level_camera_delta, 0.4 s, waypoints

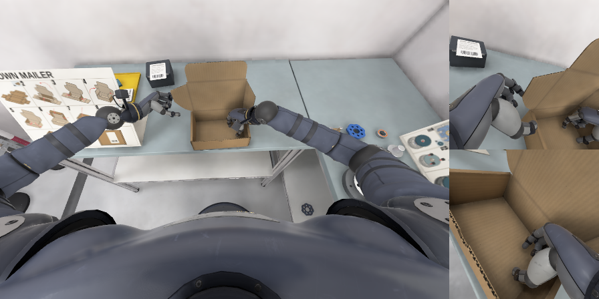R 40 583 384, -11 99 -7, -56 0 83, 26, tips 15 18 124, 16 74 125, 6 43 75, -10 40 66, -21 39 60. L -185 475 417, 86 50 7, 8 0 -100, 34, tips 15 -13 124, 15 -81 125, 6 -43 74, -10 -40 66, -21 -39 60. Base. Head -2 64. Camera 1450, 0 90 44, 100 0 0

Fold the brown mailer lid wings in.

R502512499499500500499t499501501i500503501m500500499r500501500l500500500 L517502469500488500501t500499500m500500500r500500500l500500500 B500500500
